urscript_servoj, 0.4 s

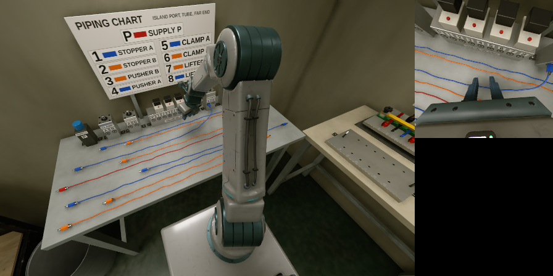R joints 23 23 18 111 11 26 -39, 597 -37 100, 38 15 -91, 37 -93 1, 24. Torso joints 480. Base. Head -24 49. Camera -6 118 638, 60 -27 -76, -41 -91 0
servoj([0.4058, 0.4026, 0.3080, 1.9451, 0.1877, 0.4492, -0.6805])
rq_move(198)
set_torso([0.480])
set_base([0.000, 0.000, 0.0000])
set_head([-0.4212, 0.8593])

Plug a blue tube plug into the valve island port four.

servoj([0.3070, 0.4165, 0.4080, 1.9511, 0.1614, 0.4540, -0.7371])
set_base([0.000, 0.000, 0.0001])
